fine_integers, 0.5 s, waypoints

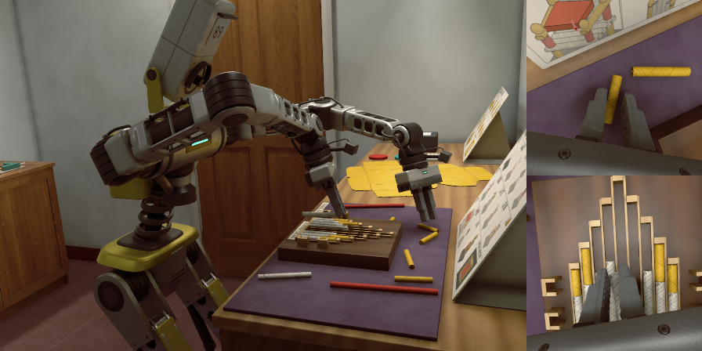R 440 72 95, 33 6 -94, 21 -98 1, 11. L 623 220 48, 28 -19 -94, -55 -83 0, 17. Base. Camera 775 -1024 457, -42 88 -23, 90 42 -6
43999,7174,9497,-30500,-3204,-5336,1139,62279,21990,4774,28743,-8664,5049,1747,0,0,0

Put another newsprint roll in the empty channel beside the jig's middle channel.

45333,4807,7364,-30875,-744,-5464,948,62279,21987,4753,28743,-8664,5045,1747,-4,-1,-2
